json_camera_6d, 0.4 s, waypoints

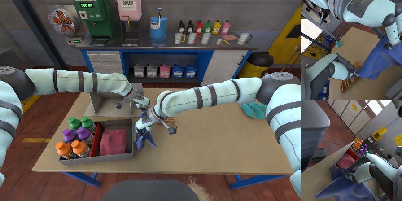R -29 145 504, 0 69 72, -100 5 -4, 0, tips 14 35 104, 17 48 105, 1 45 104. L -36 56 587, 0 69 72, -100 4 -4, 0, tips 12 -45 101, 19 -45 106, 4 -34 99. Base. Head 0 45. Camera 1504, 0 -69 -72
{"right": {"position": [-0.029, 0.145, 0.504], "rotation": [0.063, 0.719, -0.692, -0.998, 0.048, -0.040], "gripper": 0.000, "thumb": [0.014, 0.035, 0.104], "index": [0.017, 0.048, 0.105], "middle": [0.001, 0.045, 0.104]}, "left": {"position": [-0.036, 0.056, 0.587], "rotation": [0.059, 0.723, -0.689, -0.998, 0.041, -0.042], "gripper": 0.000, "thumb": [0.012, -0.045, 0.101], "index": [0.019, -0.045, 0.106], "middle": [0.004, -0.034, 0.099]}, "base": [0.000, 0.000, 0.000], "head": [0.001, 0.785]}

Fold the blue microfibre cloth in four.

{"right": {"position": [-0.055, 0.151, 0.521], "rotation": [0.088, 0.721, -0.687, -0.996, 0.065, -0.060], "gripper": 0.000, "thumb": [0.018, 0.068, 0.083], "index": [0.016, 0.025, 0.093], "middle": [0.004, 0.036, 0.099]}, "left": {"position": [-0.062, 0.062, 0.604], "rotation": [0.088, 0.722, -0.686, -0.996, 0.054, -0.072], "gripper": 0.000, "thumb": [0.018, -0.070, 0.082], "index": [0.015, -0.018, 0.091], "middle": [0.004, -0.032, 0.099]}, "base": [0.000, 0.000, 0.000], "head": [0.001, 0.785]}
